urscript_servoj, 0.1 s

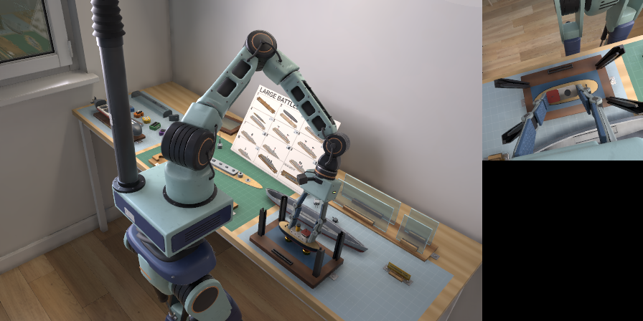R joints -19 60 -62 119 47 57 107, 289 -213 89, -36 0 -93, -1 100 0, 65. Torso joints 408. Base. Camera -504 -733 936, 59 59 -55, 73 -68 4
servoj([-0.3259, 1.0428, -1.0882, 2.0832, 0.8257, 0.9915, 1.8684])
rq_move(134)
set_torso([0.408])
set_base([0.000, 0.000, 0.0000])

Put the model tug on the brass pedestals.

servoj([-0.3183, 1.0519, -1.0756, 2.0799, 0.8348, 0.9835, 1.8665])
rq_move(142)
